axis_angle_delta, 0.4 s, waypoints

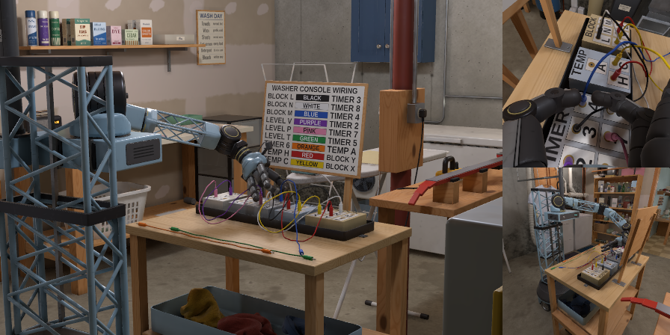R 777 -148 101, -2 -81 -59, -100 -4 9, 13, tips 0 -19 158, 30 123 159, 0 17 160, -30 127 155. Base. Camera -1437 -1426 607, 83 53 -16, 53 -85 -1

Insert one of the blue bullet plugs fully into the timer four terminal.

position: -0.1 -0.3 0.0; rotation: -0.66 -0.73 -0.15 0.1; gripper: 0.0; thumb: 0.0 0.8 0.0; index: 0.0 0.2 -0.2; middle: 0.0 -0.7 0.1; ring: 0.0 -0.2 0.2
base: 0.0 0.0 0.0
